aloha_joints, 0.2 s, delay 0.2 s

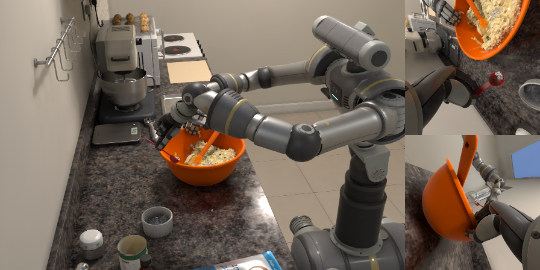R joints 65 55 -56 88 -39 48 78, 634 -161 1018, 43 56 -71, -10 81 57, 0, tips 12 30 104, 18 41 105, 3 43 105, -10 47 102, -24 41 92. L joints 104 32 -77 74 81 -66 -65, 757 126 1130, 63 28 -73, -3 94 34, 7, tips 12 -29 104, 20 -49 105, 5 -50 105, -8 -36 47, -18 -35 43. Torso joints 237. Camera 766 1288 1769, -10 -88 -46, -99 13 -3
[1.809, 0.550, -1.342, 1.289, 1.421, -1.144, -1.138, 0.09, 0.012, -0.029, 0.104, 0.020, -0.049, 0.105, 0.005, -0.050, 0.105, -0.008, -0.036, 0.047, -0.018, -0.035, 0.043, 1.131, 0.956, -0.977, 1.535, -0.680, 0.839, 1.369, 0.00, 0.012, 0.030, 0.104, 0.018, 0.041, 0.105, 0.003, 0.043, 0.105, -0.010, 0.047, 0.102, -0.024, 0.041, 0.092, 0.237]

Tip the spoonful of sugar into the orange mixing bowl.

[1.848, 0.502, -1.386, 1.461, 1.408, -1.198, -1.207, 0.00, 0.014, -0.042, 0.100, 0.018, -0.042, 0.103, 0.005, -0.044, 0.103, -0.008, -0.036, 0.047, -0.018, -0.035, 0.043, 1.130, 0.955, -0.977, 1.533, -0.680, 0.838, 1.369, 0.00, 0.014, 0.040, 0.101, 0.018, 0.037, 0.103, 0.004, 0.039, 0.103, -0.010, 0.043, 0.101, -0.023, 0.041, 0.092, 0.237]
